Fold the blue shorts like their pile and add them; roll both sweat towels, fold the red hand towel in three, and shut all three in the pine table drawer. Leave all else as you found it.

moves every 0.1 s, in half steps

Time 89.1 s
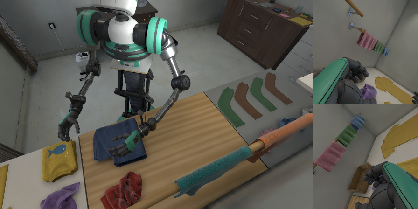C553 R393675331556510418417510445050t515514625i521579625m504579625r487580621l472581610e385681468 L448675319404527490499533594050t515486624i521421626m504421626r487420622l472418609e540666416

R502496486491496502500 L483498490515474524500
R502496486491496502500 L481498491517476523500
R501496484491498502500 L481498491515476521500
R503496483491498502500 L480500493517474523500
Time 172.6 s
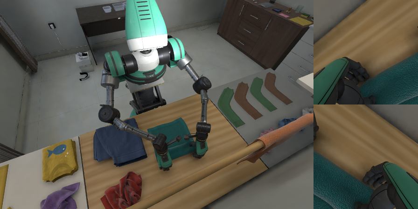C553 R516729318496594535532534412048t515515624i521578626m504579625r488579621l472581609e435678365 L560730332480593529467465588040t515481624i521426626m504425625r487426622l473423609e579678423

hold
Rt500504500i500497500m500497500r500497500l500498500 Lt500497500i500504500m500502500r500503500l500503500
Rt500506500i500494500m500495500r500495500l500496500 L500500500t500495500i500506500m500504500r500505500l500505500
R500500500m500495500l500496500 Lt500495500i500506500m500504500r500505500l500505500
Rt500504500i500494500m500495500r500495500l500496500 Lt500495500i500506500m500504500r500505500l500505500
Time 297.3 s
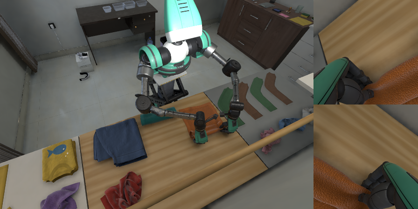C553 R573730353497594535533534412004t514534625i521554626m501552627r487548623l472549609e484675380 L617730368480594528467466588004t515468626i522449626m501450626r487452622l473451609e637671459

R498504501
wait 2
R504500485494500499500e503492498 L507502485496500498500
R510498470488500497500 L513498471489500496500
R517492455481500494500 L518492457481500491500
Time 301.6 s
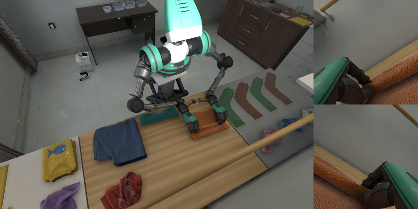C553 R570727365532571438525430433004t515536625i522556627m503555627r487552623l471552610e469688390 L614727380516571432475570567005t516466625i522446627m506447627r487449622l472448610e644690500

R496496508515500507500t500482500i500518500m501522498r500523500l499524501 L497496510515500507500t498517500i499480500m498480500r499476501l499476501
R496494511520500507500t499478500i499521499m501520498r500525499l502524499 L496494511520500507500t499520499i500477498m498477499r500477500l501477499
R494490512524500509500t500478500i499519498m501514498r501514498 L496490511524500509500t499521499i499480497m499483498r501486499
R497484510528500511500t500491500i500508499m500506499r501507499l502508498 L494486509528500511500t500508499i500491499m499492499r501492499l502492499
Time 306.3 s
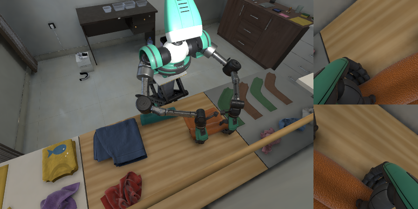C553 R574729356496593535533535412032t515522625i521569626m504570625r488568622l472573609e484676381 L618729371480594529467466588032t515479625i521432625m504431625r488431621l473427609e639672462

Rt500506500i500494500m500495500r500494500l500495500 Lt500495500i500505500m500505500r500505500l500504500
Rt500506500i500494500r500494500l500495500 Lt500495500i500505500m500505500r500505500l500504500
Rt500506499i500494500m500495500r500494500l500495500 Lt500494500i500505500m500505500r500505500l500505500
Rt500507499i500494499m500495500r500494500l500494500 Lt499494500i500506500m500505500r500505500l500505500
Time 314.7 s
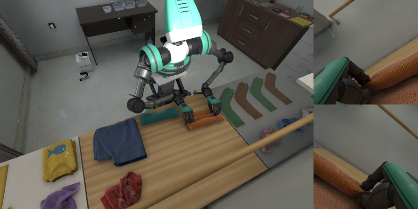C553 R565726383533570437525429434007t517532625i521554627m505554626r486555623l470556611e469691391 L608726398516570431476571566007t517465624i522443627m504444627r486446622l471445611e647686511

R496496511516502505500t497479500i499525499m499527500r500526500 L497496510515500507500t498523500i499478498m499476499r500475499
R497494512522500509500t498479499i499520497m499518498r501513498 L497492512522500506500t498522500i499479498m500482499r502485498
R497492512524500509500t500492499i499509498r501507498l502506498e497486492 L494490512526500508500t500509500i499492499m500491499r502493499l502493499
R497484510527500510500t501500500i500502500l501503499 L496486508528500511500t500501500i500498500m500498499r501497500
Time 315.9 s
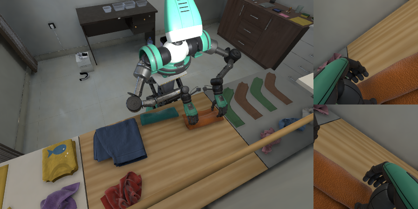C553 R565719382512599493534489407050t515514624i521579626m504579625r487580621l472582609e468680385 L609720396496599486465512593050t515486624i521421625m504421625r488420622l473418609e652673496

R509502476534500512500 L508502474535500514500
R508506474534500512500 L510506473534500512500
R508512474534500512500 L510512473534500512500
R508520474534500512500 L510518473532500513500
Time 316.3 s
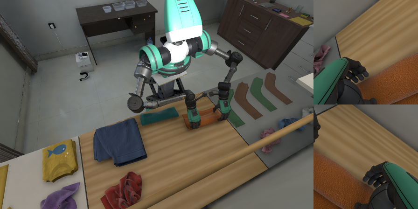C553 R567721377503598518534516407050t515514624i521579626m504579625r487580621l472582609e472679384 L611721392487598512465484593050t515486624i521421625m504421625r488420622l473418609e650672484

R509522476531500512500 L510520473531500512500
R507514485518500507500 L505514484520500507500
R502504496507500502500
R498498501500500500500 L501500502
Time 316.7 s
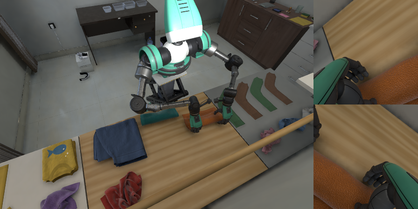C553 R568724375497595532533531411050t515514624i521579626m504579625r487580621l472582609e475680383 L612724388481594527467468589050t515486624i521421625m504421625r488420622l473418609e647673476

R498498501
hold
R500500497 L500500497 B499500500
R504500495 L502500496 B498500500
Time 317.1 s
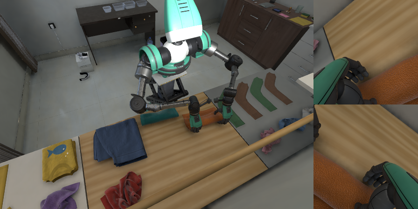C553 R568724375497595532533531411050t515514624i521579626m504579625r487580621l472582609e475680383 L612724389481595526467469589050t515486624i521421625m504421625r488420622l473418609e647673477

R505498494 L502498493 B496500500
R506498491 L506498491 B494500500
R506498488 L508498487 B492500500
R509500486 L509498486 B491500500
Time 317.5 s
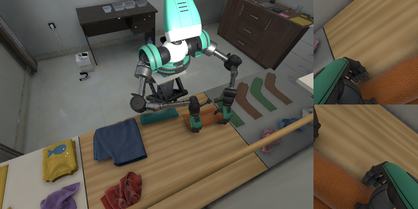C553 R568724374497595532533531411050t515514624i521579626m504579625r487580621l472582609e475680385 L612724388481595526467469589050t515486624i521421625m504421625r488420622l473418609e645673477

R510500483 L510498483 B489500500
R513500481 L510500480 B488500500
R512498479 L512500479 B487500500
R513498478 L513498478 B486500500
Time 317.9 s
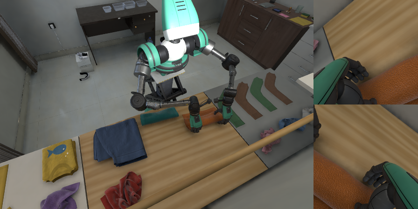C553 R568724375497595532533531411050t515514624i521579626m504579625r487580621l472582609e476679389 L612724389481595526467469589050t515486624i521421625m504421625r488420622l473418609e641673478

R515498474e515492494 L515498474 B485500500
R515498474e518490494 L517498473e493490480 B484500500
R517500473 L517498473 B484500500
R517500473 L517498473 B483500500
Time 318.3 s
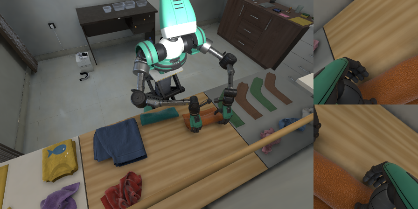C553 R568724375497595532533532411050t515514624i521579626m504579625r487580621l472582609e476678393 L612724388481595526467469589050t515486624i521421625m504421625r488420622l473418609e636671480

R516500471 L514500472 B483500500
R516500471 L516500471 B483500500
R517498473 L517500473 B484500500
R517498473 L517500473 B484500499
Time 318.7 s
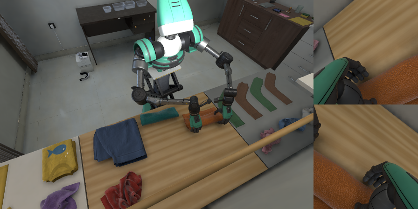C553 R568724375497595533533532411050t515514624i521579626m504579625r487580621l472582609e477678399 L612724389481595526467468589050t515486624i521421625m504421625r488420622l473418609e630671481

R515498474 L515500474 B484500499
R514500475 L514498475 B485500500
R513500478 L513498478 B486500501
R513500478 L512498479 B487500500
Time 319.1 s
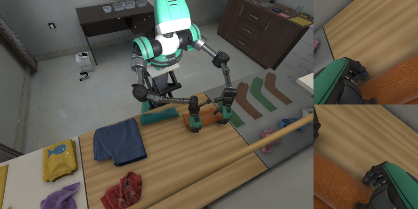C553 R568724375497595533533532411050t515514624i521579626m504579625r487580621l472582609e478677405 L612724389481595526467469589050t515486624i521421625m504421625r488420622l473418609e623670482

R513500481 L513500481 B488500500
R510498483 L510500483 B490500500
R509498486 L508500484 B491500500
R508500487 L506500488 B493500500
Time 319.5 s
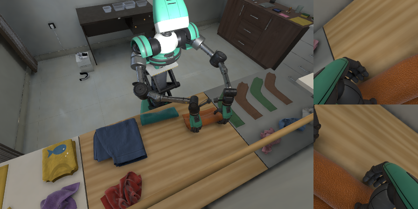C553 R568724375497595532533532411050t515514624i521579626m504579625r487580621l472582609e479676409 L612724389481595526467469589050t515486624i521421625m504421625r488420622l473418609e618669483

R506500491 L506500491 B495500500
R502500493 L504500492 B496500500
R502500496
hold
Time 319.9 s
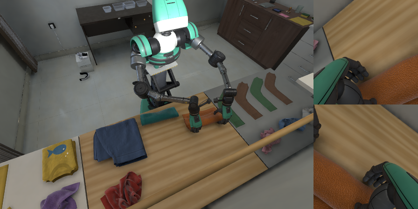C553 R567724375497595532533532411050t515514624i521579626m504579625r487580621l472582609e480676410 L612724389481595526467469589050t515486624i521421625m504421625r488420622l473418609e616669483

hold
hold
hold
hold
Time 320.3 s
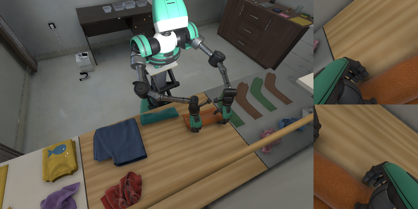C553 R568724375497595532533531411050t515514624i521579626m504579625r487580621l472582609e480676410 L612724389481595526467469589050t515486624i521421625m504421625r488420622l473418609e616669483

R501508502 L500508500503500500500
R504518502503500500500 L500518500
R504522502504500502500 L497524500504500502500
R504520502504500502500 L499522498
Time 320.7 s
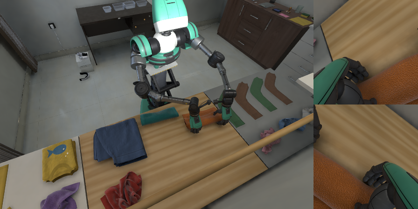C553 R568727375497594534532533411050t515514624i521579626m504579625r487580621l472582609e481677411 L612727389480594528467467588050t515486624i521421625m504421625r488420622l473418609e614670482

R502512503 L500512500503502500500
L498504501
L498500501500500500500
hold
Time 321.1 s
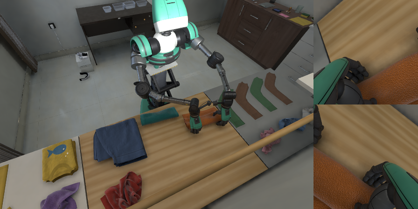C553 R568728375496594535532534412050t515514624i521579626m504579625r487580621l472582609e482677411 L612729389480594529468466588050t515486624i521421625m504421625r488420622l473418609e613670481

R500500500t500503500i500497500m500498500r501497500l500497500 Lt500497500i500503500m500502500r500503500l500502500
Rt500505500i500495500m500495500r501495500l500495500 Lt500495500i500505500m500505500r500505500l500504500
Ri500495500l500495500 Lr500505500
R500500500t500505500i500494500m500496500r500495500l500495500 Lt500496500i500505500m500505500r500505500l500504500
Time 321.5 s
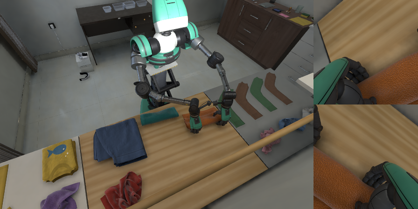C553 R569728375496594535532534412042t515518624i521575626m504575625r488576621l472578609e482677411 L612729389480594529468466588043t515483624i521425625m504425625r488424622l473421609e613670481

Rt500504500i500494500m500496500r500496500l500495500 Lt500496500i500505500m500504500r500505500l500504500
Rt500504500i500494500m500496500r500496500l500495500 Lt500496500m500505500r500505500l500504500
Rt500504500i500494500m500496501r500496500l500495500 Lt500496500i500505500m500504500r500506500l500504500
Rt500505500i500494500m500496501r500496500l500495500 Lt500496500i500505500m500504500r500506500l500504500
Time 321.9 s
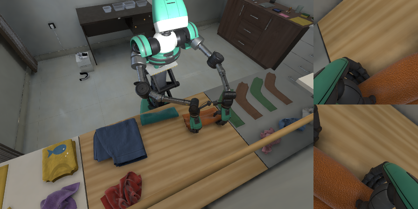C553 R569728375496594535532534412033t515521625i521568626m504571625r488571621l472572609e482677411 L612729389480594529468466588035t515480624i521430625m504430625r488430622l473426609e613670481

Rt500505500i500494500m500495500r500496500l500495500 Lt500495500m500505500r500506500l500504500
Rt500506500i500493500m500494500r500496500l500495500 Lt500495500i500505500r500506500l500504500
Rt500506500i500493500m500494500r500496500l500495500 Lt500494500i500505500m500505500r500506500l500505500
Rt500507500i500493500m500494500r500496500l500495500 Lt499494500i500505500m500505500r500506500l500505500
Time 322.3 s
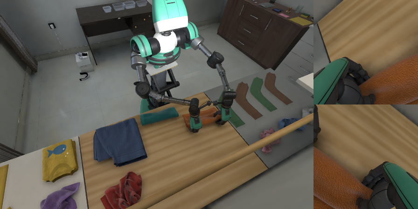C553 R569728375497594535532534412023t515525625i521561626m504564626r488566621l472565609e482677411 L612729389480594529468466588027t516477625i521435626m504435625r488437622l473431609e613670481

Rt500508499i500492499m500494499r500496500l500495500 Lt499493500i500506500m500505500r500506500l500505500
Rt500508499i500492499m500494499r500496500l500495500 Lt499492499i500506500m500505500r500506499l500505500
Rt500504499i500491499m500494500r500496500l500495500 Lt499491499i500507500m500505500r500506499l500505500
Rt500504499i500495499m500495500r500496500l500495500 Lt499496499i500508499m500506500r500506499l500505500
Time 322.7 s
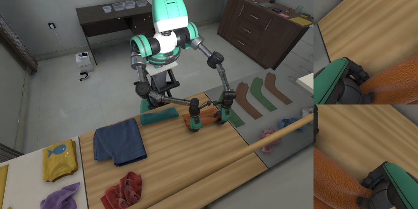C553 R569728375497594535532534412016t515526626i521557627m504558626r488561621l472559609e482677411 L612729389480594529468466588019t515473625i521439626m504440626r487444622l473437609e613670481

Ri500497499m500494500r500496500l501495500 Li500509499m500506500r500505500l500506500
Rm500494500r500496500l501495500 Li500509499m500506499r500505500l500506500
Rm500494500r500496500l500495500 Lt500496499i500508499m500506499r500506500l500506500
Rm500493499r500496500l500495500 Li500509498m500507499r500506500l500506500
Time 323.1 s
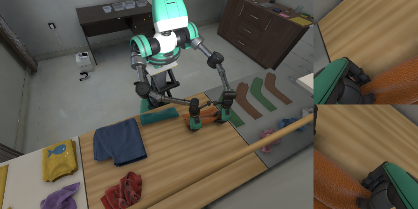C553 R569728375496594535532534412015t515524626i522556627m504553627r488557621l472553609e482677411 L612729389480594529468466588016t515477625i522445627m504445626r487449622l472444610e613670481

Rt500512498i499493498m500496498r500494500l500496500 Li499504499l500506500
Rt502527493i499486495m501493496r500491500 Lm500506499l500505500
Rt503539485i498479491m501490494 Lt500484497i499508497m501503498
Rt504542482i498478490m501488494 Lt502470492i499515494m501506496
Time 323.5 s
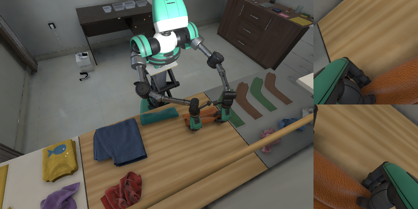C553 R569728375496594535532534412010t515527625i522554626m503552626r487550622l472549609e482677411 L612729389480594529468466588015t515478625i521448626m504449626r487452622l472451610e613670481

Ri497478490r501494497 Lt503459484i498522490m501509494
Ri498478490 Lt504457482i496522489m501510494
Rt505541482i498476490m504487494r501494497 Lt504458483
R498502501 L500502500i497522489m501511494
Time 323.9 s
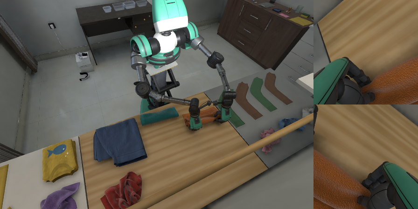C553 R569728375496594535532534412009t515529625i521554627m503552626r487549622l472549609e482677411 L612729389480594529468466588010t515474625i522449626m505449626r487451623l472451610e613670481

Lt504459483r502506496
R500502500i498477489m497487493 L500502500t504459483i496523489
Rt503542481 Lm500512494
R501502502
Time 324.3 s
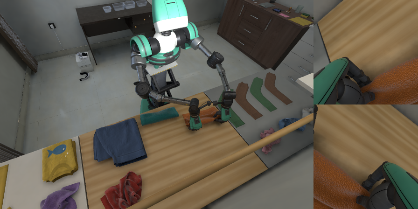C553 R568728375496594535532534412008t517528625i521552626m509551626r487548621l472549609e482677411 L612729389480594529468466588010t516474625i522448626m504449625r488452622l472451610e613670481

L500504500t504458482m501512494r501504498
R500504500 Lm503512495
Lt504457482
hold
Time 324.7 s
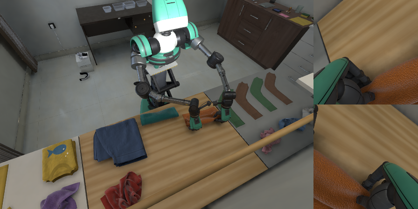C553 R568729375496594535532534412008t517528625i521552626m509551626r487548622l472549609e482677411 L612729389480594529468466588009t515474625i522449626m502451626r488453621l472451610e613670481

L500504500
R500504500 Lm503512494
hold
L501504502
R500504500 L500504500
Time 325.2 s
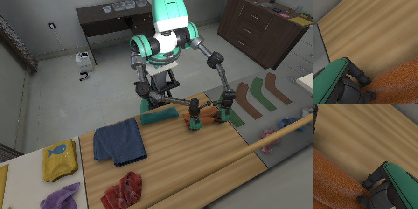C553 R569729375496594535532534412008t517528625i521552626m509551626r487548622l472549609e482678411 L612730389480594529468466588009t517474625i522449626m509450626r488453621l472451610e613670481

hold
hold
hold
R500496503493500498500 L500496503493500498500
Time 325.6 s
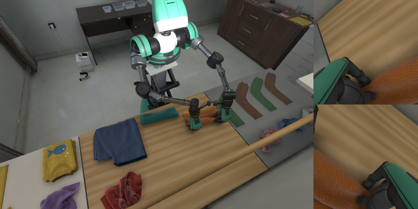C553 R569729375497594534532534412008t517528625i521552626m509551626r487548622l472549609e482678411 L612730388480594529468466588009t517474625i522449626m508450626r488453621l472451610e613670481

R498488507486500495500 L498488507486500495500
R495480514480500493500 L497478512480500493500
R495472516474500489500 L495472516473500490500
R493470520472500489500 L493470520470500490500
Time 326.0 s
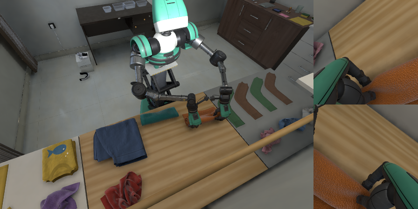C553 R568724377502598519534517408008t517529625i521553626m509551627r487548622l472549609e476678411 L611725391487598513466483593009t518473625i522449626m509450627r488453621l472451610e621672490

R492474523470500490500 L491474522470500490500
R492478523470500490500 L494476522470500490500
R492482523471500487500t503541482 L492482523470500490500e530504557
R490486527472500489500 L492484526470500490500
